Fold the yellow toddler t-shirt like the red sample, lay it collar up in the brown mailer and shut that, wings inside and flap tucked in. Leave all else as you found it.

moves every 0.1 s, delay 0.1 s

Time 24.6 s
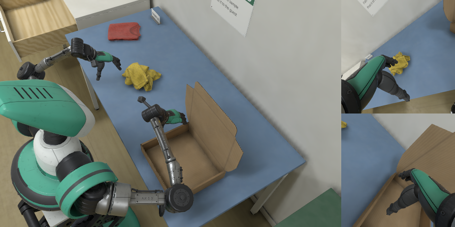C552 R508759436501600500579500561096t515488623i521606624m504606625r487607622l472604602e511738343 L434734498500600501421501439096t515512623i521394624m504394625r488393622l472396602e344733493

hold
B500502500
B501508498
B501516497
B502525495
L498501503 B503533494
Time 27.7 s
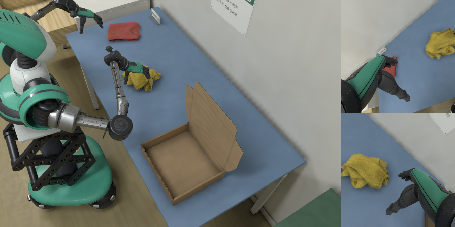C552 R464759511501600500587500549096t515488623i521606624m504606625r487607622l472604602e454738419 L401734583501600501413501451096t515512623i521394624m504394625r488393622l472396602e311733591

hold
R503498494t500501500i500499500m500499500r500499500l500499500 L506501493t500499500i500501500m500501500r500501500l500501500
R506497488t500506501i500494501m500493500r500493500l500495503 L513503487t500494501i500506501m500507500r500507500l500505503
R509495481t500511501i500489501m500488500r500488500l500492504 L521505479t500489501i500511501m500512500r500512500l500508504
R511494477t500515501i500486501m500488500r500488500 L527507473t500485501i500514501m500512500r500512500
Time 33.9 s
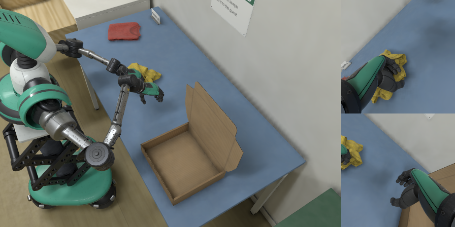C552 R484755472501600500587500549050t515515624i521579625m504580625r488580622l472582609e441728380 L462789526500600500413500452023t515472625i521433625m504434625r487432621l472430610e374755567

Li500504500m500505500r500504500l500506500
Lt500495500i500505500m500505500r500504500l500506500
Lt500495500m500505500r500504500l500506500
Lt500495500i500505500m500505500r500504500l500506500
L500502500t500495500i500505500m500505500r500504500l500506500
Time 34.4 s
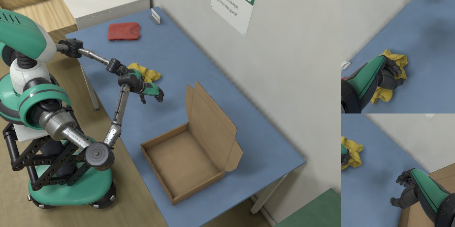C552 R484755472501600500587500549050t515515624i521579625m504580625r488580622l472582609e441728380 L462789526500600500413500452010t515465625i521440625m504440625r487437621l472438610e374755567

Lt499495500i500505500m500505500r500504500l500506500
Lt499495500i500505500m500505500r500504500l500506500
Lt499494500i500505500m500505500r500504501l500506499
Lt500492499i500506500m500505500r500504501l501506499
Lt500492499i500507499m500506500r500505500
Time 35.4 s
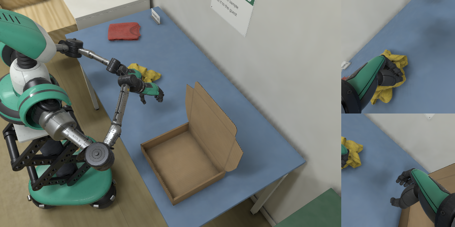C552 R484755472501600500587500549050t515515624i521579625m504580625r488580622l472582609e441728380 L462790526500600500413500452000t514460626i520447626m504449625r487452622l473451609e374755567

hold
L500502500
hold
hold
hold
hold
L500502500
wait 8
L500500500t505464481i497522490l499500501
L500498500t504479490i498507497m501500498r499491501l497492502
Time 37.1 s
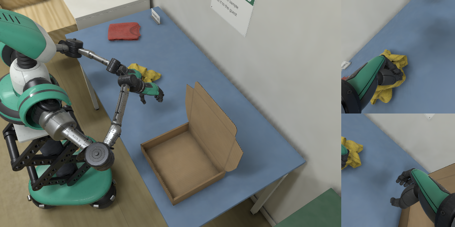C552 R484755472501600500587499549050t515515624i521579625m504580625r488580622l472582609e441728380 L462790526500600500413500451000t514457625i522448626m503450625r487453622l473451609e374755567

L499495500501500499500t501508499i499489500m501489500r499478501l497483502
L499492500501500498500t502522500i500479499m501477501r498472500l499476500
L499490500501500498500t502527500i500477498m501480500r501476499l502477499
L498490499501500498500t500524500i500482499m500485500r502486498
L497490499502500497500t500511500i500493500m500492500r502495499l502493499
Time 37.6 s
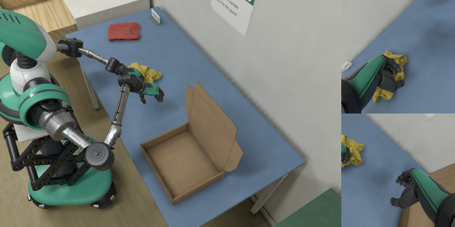C552 R484755472501600500587500549050t515515624i521579625m504580625r488580622l472582609e441728380 L461786525503600502413503452040t516480625i521424625m504427625r487423622l472422610e374755568

L496490499502500496500
L496491498503500495500
L495493497503500495500t500499500
L495496498502500496500
L496497499501500497500
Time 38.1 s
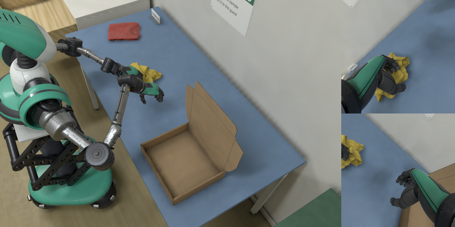C552 R484755472501600500587500549050t515515624i521579625m504580625r488580622l472582609e441728380 L460782525510599506413512452046t515484625i521423626m504423625r488422621l473420609e373755569

hold
hold
hold
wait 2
L502500501500498501500t500495500i500505500m500505500r500505500l500504500
L504501503500496501500
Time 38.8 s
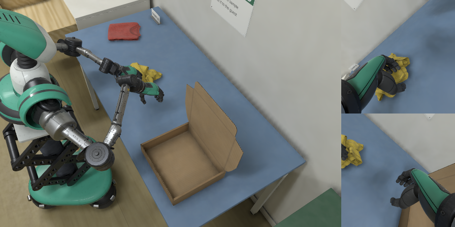C552 R484755472501600500587500549050t515515624i521579625m504580625r488580622l472582609e441728380 L459782525512599506413513452046t515484625i521423626m504423625r488422621l473421609e372755569

L507502505499493502500t500495500i500506500m500505500l500504500
L509503507498490503500t500495499i500503499m500501499r500504500l500503500
L510505507498488503500t501485497i500507499m500504499
L509507506498487503500t500497500i500502500m500501500
L506509505499490502500t500493499i500505500m500503500
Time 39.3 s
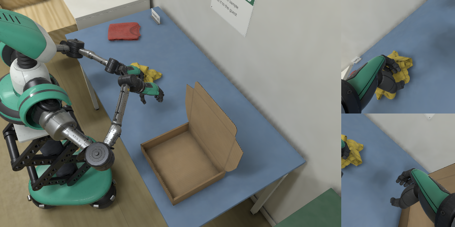C552 R484755472501600500587500549050t515515624i521579625m504580625r488580622l472582609e441728380 L463784528506600505423507437024t516470623i521432625m504430625r488429621l473426609e377755564

L503509503499493501500t499507501i500497500m500499500
L501508502499496501500i500497500
L501506501m500499500
L500503501500499500500
L500501500e501497501
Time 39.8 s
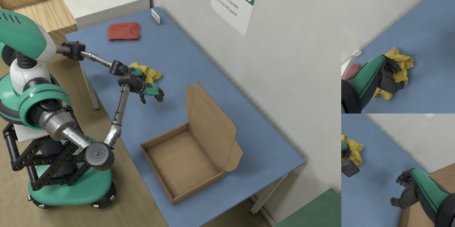C552 R484755472501600500587500549050t515515624i521579625m504580625r488580622l472582609e441728380 L464788529504600504428505431032t515476624i521429625m504429625r488429621l473426609e378756562

hold
Lr499499501
hold
L500501500
L500503500
L500505500
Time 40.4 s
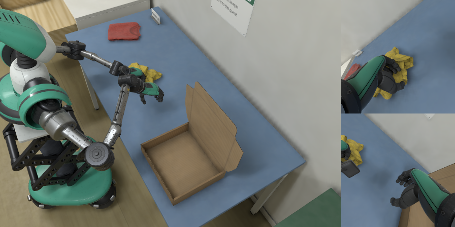C552 R484755472501600500587500549050t515515624i521579625m504580625r488580622l472582609e441728380 L465788529504600504428506431033t515477624i521429625m504429625r487428622l473426609e378755562

L500505500r501500500
L499505500
L499505500
L500506500
L500507500m499500501
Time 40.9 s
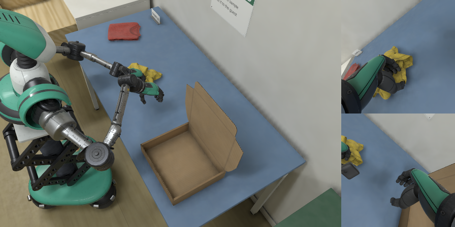C552 R484755472501600500587499549050t515515624i521579625m504580625r488580622l472582609e441728380 L465790529504600505428506431033t515477624i521429625m504429625r488429622l473426609e378756562

L500508500
L500500500
Lr500499500
Lm500499501
hold
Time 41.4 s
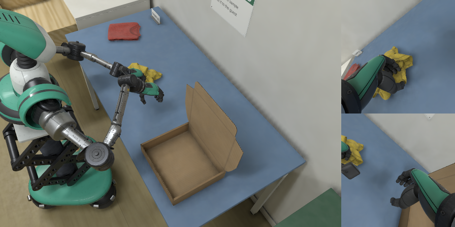C552 R484755472501600500587500549050t515515624i521579625m504580625r488580622l472582609e441728380 L465790529504600505428506431032t515477624i521429625m504430625r488429621l473426609e378756562

L499501500m500498500
Lr499499500
hold
L500503500r499500501
Lr500500501
L499503500m501499501
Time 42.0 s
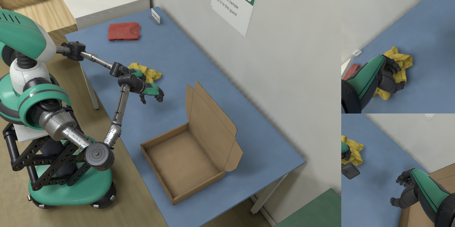C552 R484755472501600500587499549050t515515624i521579625m504580625r488580622l472582609e441728380 L465790529504600505428506431033t515477624i521429625m504429625r487429622l473426609e378756562

L499504501
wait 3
Lt500499500i500501500m500502500r500502500l500502500
Lt500496500i500504500m500505500r500505500l500504500
L500504500l500504500
Lt500496500i500504500m500505500r500505500l500505500
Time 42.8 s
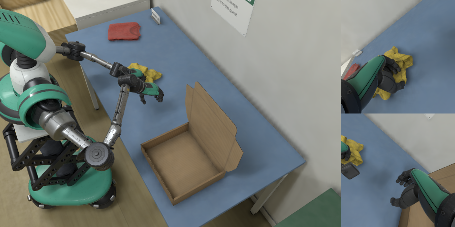C552 R484755472501600500587500549050t515515624i521579625m504580625r488580622l472582609e441728380 L465790529504600505428507431028t515475624i521431625m504432625r487431621l473429609e378756562

L499504499t500496500i500504500m500505500r500505500l500505500
Li500504500m500505500l500505500
Lt500496500i500504500m500505500r500504500l500505500
Lt500496500i500504500m500505500r500504500l500505500
Lt500496500i500504500m500505500r500504500l500505500
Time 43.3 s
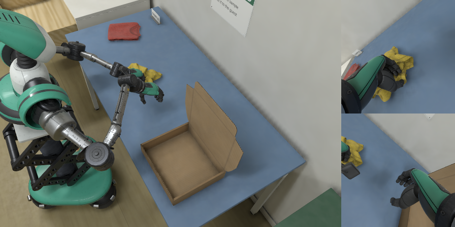C552 R484755472501600500587499549050t515515624i521579625m504580625r488580622l472582609e441728380 L465790529504600505428507431017t515470624i521438625m504439625r487437621l473437609e378756562

L499505499t500495500i500505500m500505500r500504500l500505500
Lt500495500i500505500m500505500r500504500l500505500
Lt500494500i500505500m500505500r500504501l500506500
L499504499t500494500i500506500m500506500r500504501l500506500
Lt500493500i500506500m500500499r500504500l500506500
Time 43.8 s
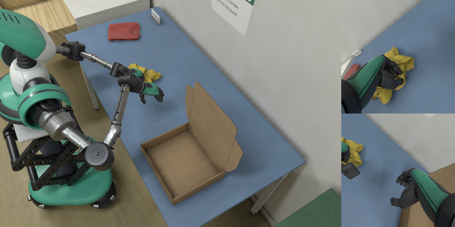C552 R484755472501600500587499549050t515515624i521579625m504580625r488580622l472582609e441728380 L465790529505600505428507431008t515466625i521443626m504443626r487442621l473444610e378756562

Lt501492499i500507499m500499499r500505500l500506500
Lt501490499i500508498r500505500
Lt501493498i499505498m500501500r500506500l500501500
Lt501489497i499505498m500502500r500505500
L499504500t502485495i499508497m500504499r500504500
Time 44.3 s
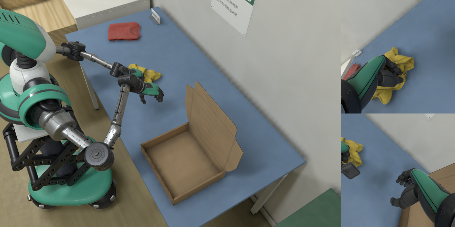C552 R484755472501600500587499549050t515515624i521579625m504580625r488580622l472582609e441728380 L465790529504600505428506431004t514463626i521446626m504444625r487449622l472450610e378756562

Lt502484495
hold
hold
hold
L499505500
hold
hold
L499504500
hold
hold
hold
hold
hold
L499505500
hold
hold
L499504500
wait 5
L499505500
hold
hold
L499499500t502484494i498510496
L498493501499501500500t503475489i498514494m500506497
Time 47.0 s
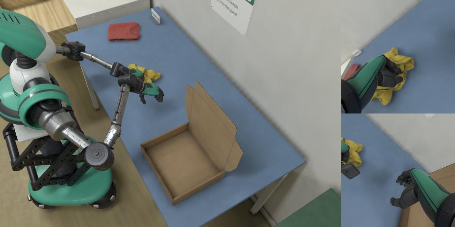C552 R484755472501600500587499549050t515515624i521579625m504580625r488580622l472582609e441728380 L465789529504600504428506431001t514461625i522446626m504444625r487451622l472450610e378756562

L498485502499503500500t504469486i498518493m500507497
L498478503500504500500i499518492
L498473503500505499500t505470486i498519492m501508497
L498471504500505499500l500501500
L497471506500505500500
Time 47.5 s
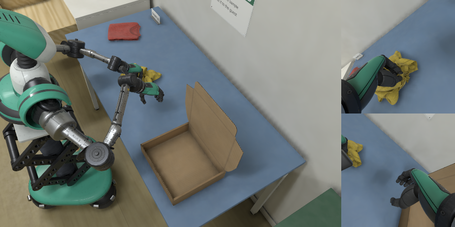C552 R484755472501600500587499549050t515515624i521579625m504580625r488580622l472582609e441728380 L464779530505600504423506436000t513458624i522445627m504445625r487452622l472450610e377753565

L495471506500505500500e499487511
L494472508500505500500
L493472510501505500500
L492473511500505500500
L492474511500505499500
